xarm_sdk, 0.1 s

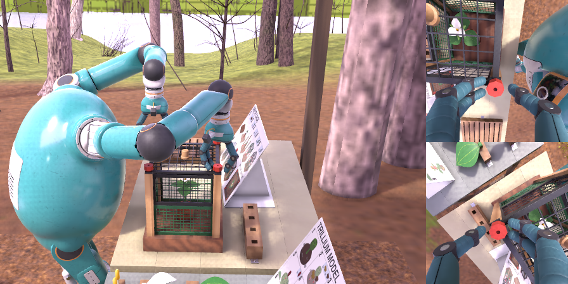R 332 -393 301, 0 0 -100, -57 82 0, 37, tips 0 -28 145, 12 27 147, -12 27 147. L 239 -107 303, -1 0 -100, -89 45 1, 37, tips 0 27 145, 12 -27 146, -12 -27 147. Base. Camera -314 -1575 974, 43 81 -40, 89 -46 2
right.set_servo_cartesian([331.9, -392.8, 301.3, -179.9, 0.0, -145.3])
right.set_gripper_position(251)
right.move_thumb(0.0, -27.7, 145.3)
right.move_index(11.5, 26.6, 146.5)
right.move_middle(-11.5, 26.8, 146.5)
left.set_servo_cartesian([238.6, -106.8, 303.2, 179.4, -0.3, -116.7])
left.set_gripper_position(251)
left.move_thumb(0.0, 27.5, 145.1)
left.move_index(11.5, -26.6, 146.5)
left.move_middle(-11.5, -27.1, 146.7)
base.move(0.0, 0.0, 0.0)

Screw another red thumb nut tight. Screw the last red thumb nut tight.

right.set_servo_cartesian([332.6, -392.2, 301.3, -179.9, -0.5, -115.8])
right.set_gripper_position(252)
right.move_thumb(0.0, -27.1, 145.3)
left.set_servo_cartesian([238.6, -108.3, 303.2, 179.4, -0.3, -87.2])
left.set_gripper_position(256)
left.move_thumb(0.0, 28.4, 145.1)
left.move_index(11.5, -27.0, 146.5)
left.move_middle(-11.5, -27.6, 146.1)
